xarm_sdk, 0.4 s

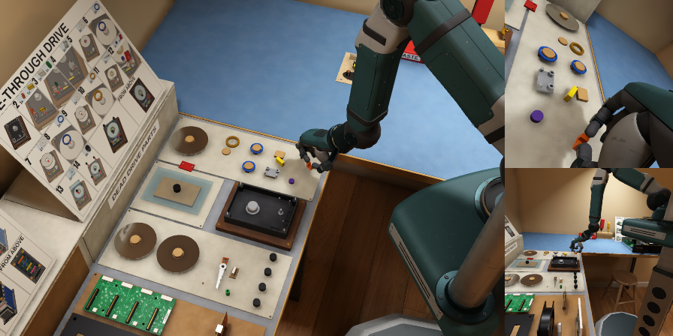R 468 191 19, -2 4 -100, 94 34 0, 4, tips 18 33 107, 19 59 109, 7 44 70. Base. Camera -340 606 1145, 59 -19 -79, -31 -95 0
arm.set_servo_cartesian([468.3, 190.8, 19.2, -179.7, -2.3, 109.8])
arm.set_gripper_position(33)
arm.move_thumb(18.0, 32.6, 106.7)
arm.move_index(18.7, 58.9, 108.8)
arm.move_middle(6.7, 43.8, 69.7)
base.move(0.0, 0.0, 0.0)

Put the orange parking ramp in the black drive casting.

arm.set_servo_cartesian([432.3, 227.7, 51.0, -175.5, -0.9, 117.6])
arm.set_gripper_position(5)
arm.move_thumb(18.3, 36.9, 104.6)
arm.move_index(19.4, 53.5, 106.4)
arm.move_middle(6.7, 43.8, 65.4)
base.move(0.2, 0.0, 0.0)
